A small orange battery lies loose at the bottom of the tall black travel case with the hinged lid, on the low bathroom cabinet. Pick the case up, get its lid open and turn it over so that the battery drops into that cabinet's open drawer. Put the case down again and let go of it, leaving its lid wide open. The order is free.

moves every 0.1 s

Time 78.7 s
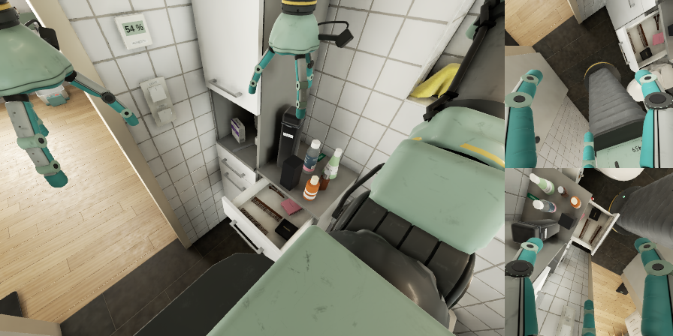C547 R519555356500600500427500432142t500418647i571541647m429541647e582499324 L430550309500600500573500569142t500582647i571459647m429459647e400504246

R500499498t500501500i499500500m501500500 L500499498
R496502501499499503500t500505500i496498500m504498500
R489508506496498507500
R479517513493496514500t500504500i496498500m504498500
R469526520489494521500t500503500i497498500m503498500
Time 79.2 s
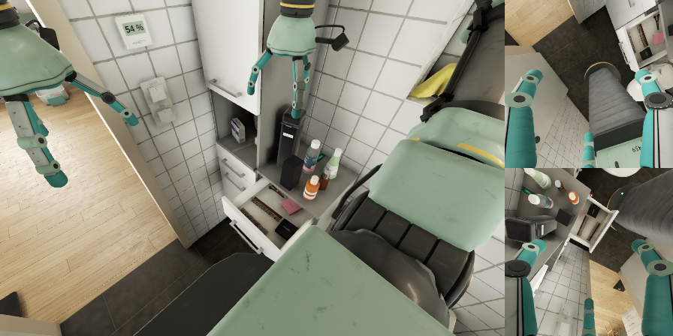C547 R516557358495600497428494431138t500423647i566539647m434539647e582501327 L430550309500600500573500569142t500582647i571459647m429459647e400504247

R463533524487493527500t500503501i496497501m504497501
R462536526486492531500t500510502i487492503m513492503
R465536524486493533500t500501501i498499501m502498501
R470536522488494534500t500506501i491495502m509495502
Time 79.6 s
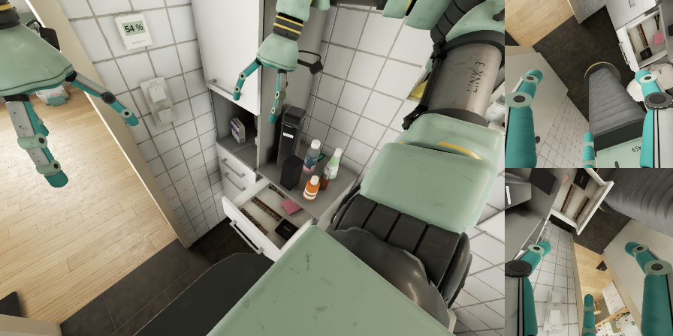C547 R504567365469593481440465428120t500430648i558533649m442533649e582515336 L430550309500600500573500569142t500582647i571459647m429459647e401504246

R476535518490495535500t500496498i506504497m494504497
R482534515492497536500
R488532512494499536500
R494531509496502537500i504502499m496502499
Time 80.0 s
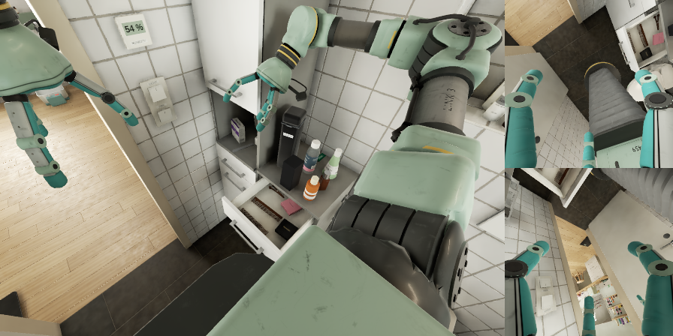C547 R497577370440574470460440431130t500427647i563536647m437536647e585532340 L430550309500600500573500569142t500582647i571459647m429459647e400504246

R501530507499506536500t500499500
R506529504502509536500
R511528503505513534500
R514527503507516532500
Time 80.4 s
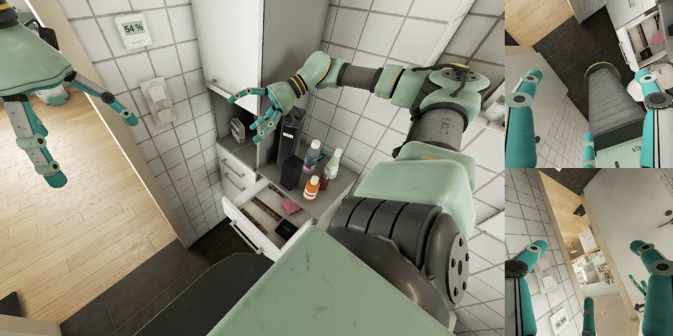C547 R496586372415547475480429432133t500426647i565537646m435537646e595550336 L430550309500600500573500569142t500582647i571459647m429459647e400504246

R515527502509520528500e533555464
R514526502511523525500e530558459
R512526501511526522500e526561455
R510525500511529519500
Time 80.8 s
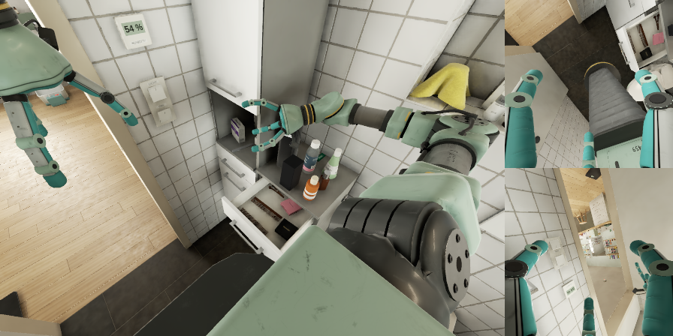C547 R500593375403523498485431429133t500426647i565537646m435537646e605568324 L430550309500600500573500569142t500582647i571459647m429459647e400504246

R507524499511530517500
R505524498511532514500
R503524498511533511500
R501524499510534509500
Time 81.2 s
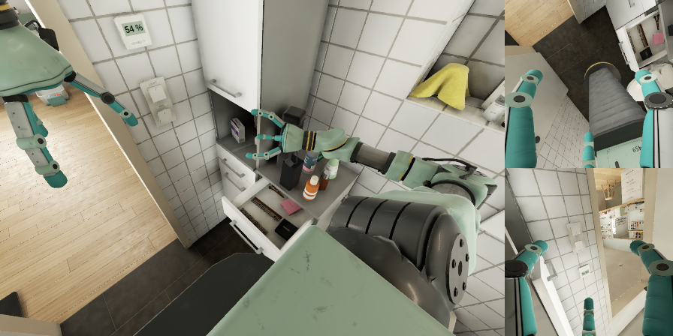C547 R502601376405506530473436428133t500426647i565537646m435537646e608588309 L430550309500600500573500569142t500582647i571459647m429459647e400504246

R500523501510535506500
R499522503509535503500
R498520504509535500500
R498518505507535497500
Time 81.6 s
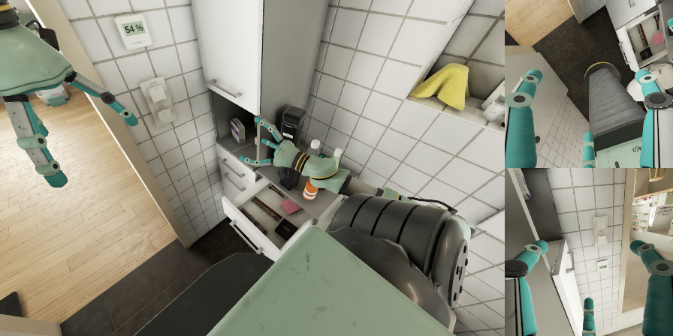C547 R502608378421497562452441435133t500426647i565537646m435537646e602607296 L430550309500600500573500569142t500582647i571459647m429459647e400504247

R498516506506536494500
R498514506505536492500
R498513505504535490500
R498511504502535488500
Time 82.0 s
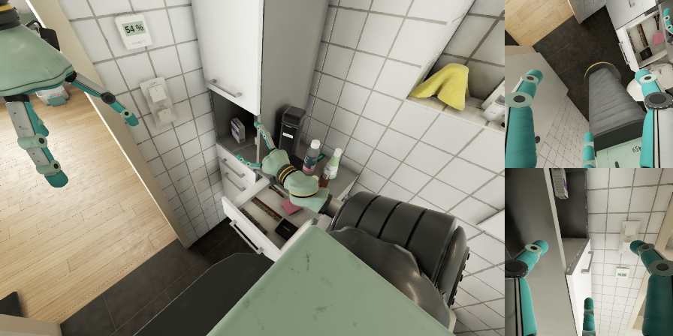C547 R502613381448496585428449454133t500426647i565537646m435537646e591621291 L430550309500600500573500569142t500582647i571459647m429459647e400504247

R498509503501534487500
R498508502499534486500
R499507501498534486500
R499508500497534485500e420534491
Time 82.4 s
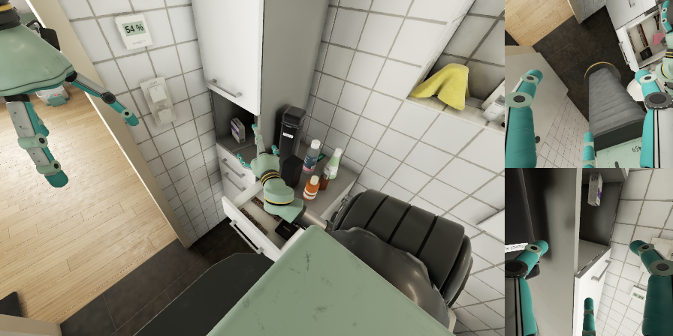C547 R503616383480501598410460482133t500426647i565537646m435537646e572634288 L430550309500600500573500569142t500582647i571459647m429459647e400504247

R500508499497533485500
R501510499496533485500
R503511499496533486500
R503512499496534486500
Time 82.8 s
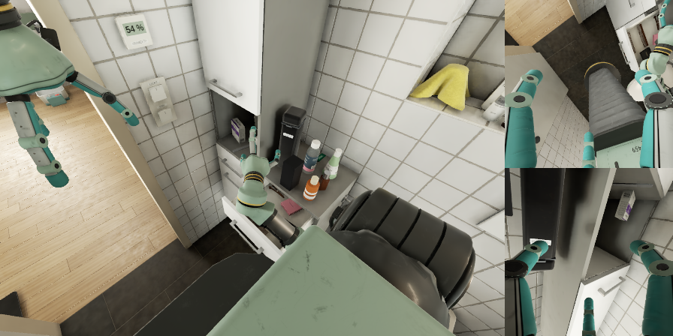C547 R504620383514504599404475515133t500426647i565537646m435537646e549641286 L430550309500600500573500569142t500582647i571459647m429459647e401504247

R504513498496534486500
R504513498496534486500
R504512497496531486500
R503511497496528488500
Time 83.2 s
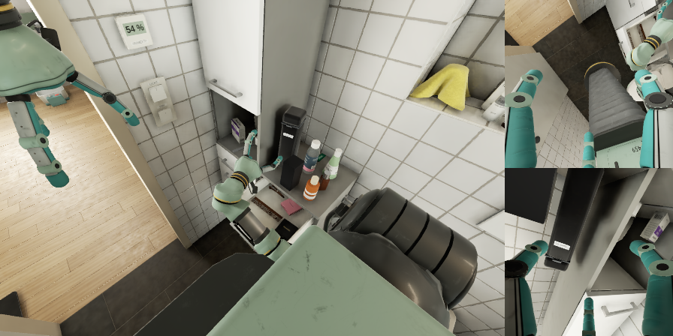C547 R507624383548504588413489548133t500426647i565537646m435537646e528642285 L431550309500600500573500569142t500582647i571459647m429459647e401504247

R503509497497523490500
R502506498498518492500
R502503498499512495500
R501501499499507497500
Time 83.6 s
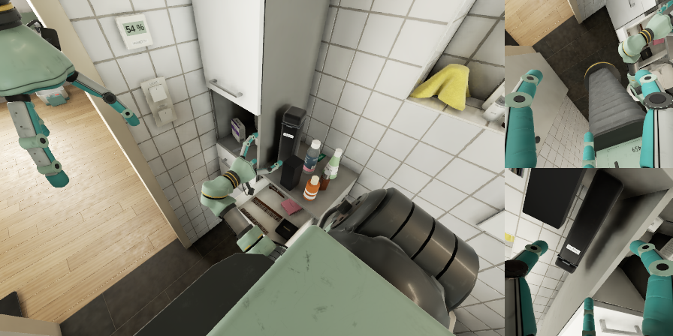C547 R508626382565500576424499565133t500426647i565537646m435537646e517640287 L431550309500600500573500569142t500582647i571459647m429459647e401504247

hold
hold
hold
hold
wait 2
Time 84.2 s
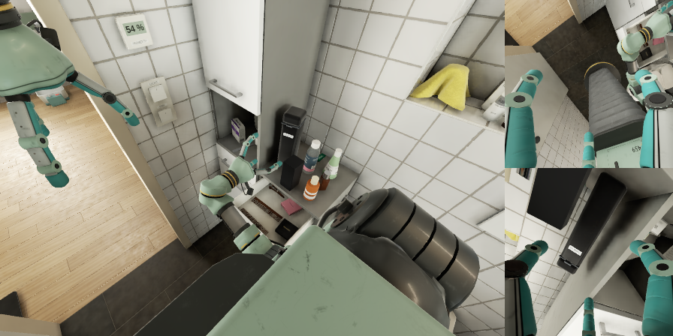C547 R508627382567500574426500567133t500426647i565537646m435537646e515639287 L431550309500600500573500569142t500582647i571459647m429459647e401504247

R501497498
R501497497
hold
hold
hold
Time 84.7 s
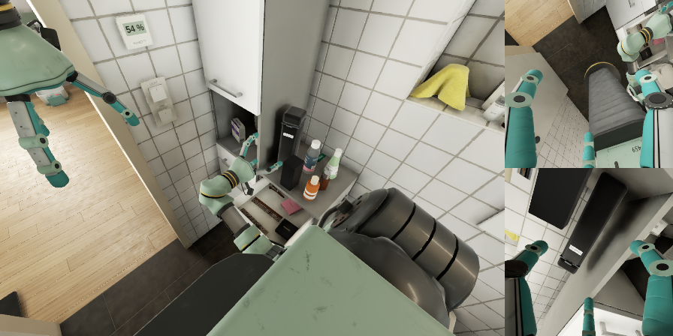C547 R509626382567500574426500567133t500426647i565537646m435537646e515640287 L431550309500600500573500569142t500582647i571459647m429459647e401504247

R501498500
R507498506
R514498513e510499515
R525498525
R534498535
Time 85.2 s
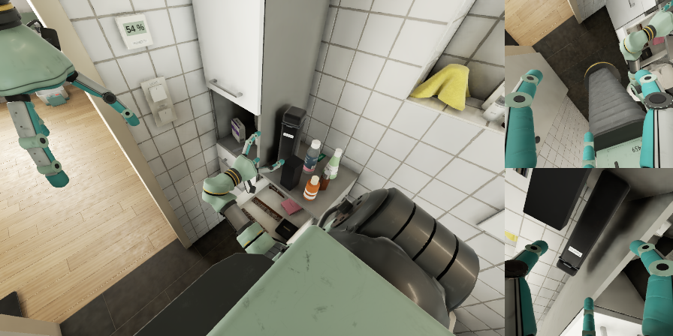C547 R512626385567500574426500567133t500426647i565537646m435537646e518639289 L431550309500600500573500569142t500582647i571459647m429459647e401504247

R540498542
R542498544
R539499540
R534498535
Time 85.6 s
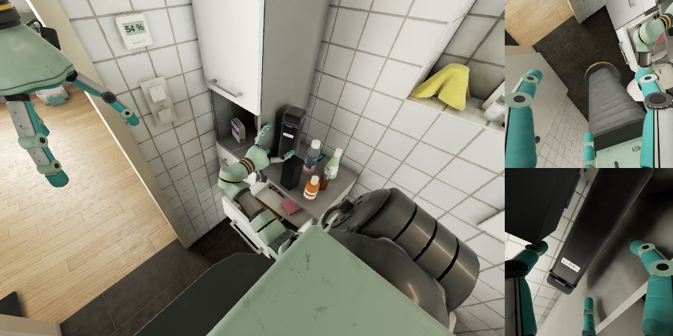C547 R523626398568500574426500568133t500426647i565537646m435537646e525638298 L431550309500600500573500569142t500582647i571459647m429459647e401504247

R528498528
R523498524
R518498518
R515498514
